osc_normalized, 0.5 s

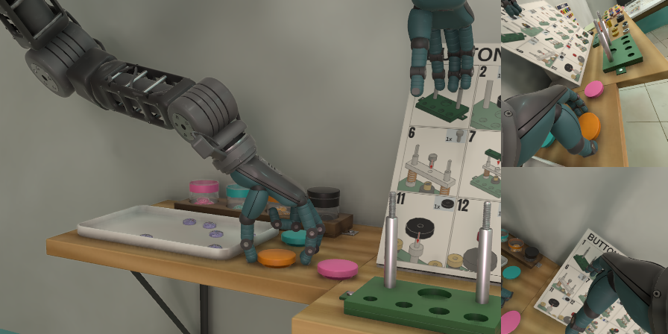R 443 -293 251, 0 0 -100, 95 30 0, 96, tips 15 -12 123, 21 106 124, 4 106 125, -13 107 122. L 333 -131 15, 0 0 -100, -75 66 1, 59, tips 15 -10 124, 24 -84 125, 6 -84 125, -10 -40 66. Camera -366 -847 312, 66 73 -17, 74 -67 0

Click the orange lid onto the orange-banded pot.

[0.000, 0.000, 0.000, 0.000, 0.000, 0.000, -1.00, 0.000, 0.000, 0.000, 0.000, 0.000, 0.000, 0.000, 0.000, 0.000, 0.000, 0.000, 0.000, 0.001, 0.000, -0.002, 0.000, 0.000, 0.000, 0.29, 0.001, -0.007, 0.000, 0.000, 0.037, 0.000, 0.000, 0.049, 0.000, 0.000, 0.000, 0.000]
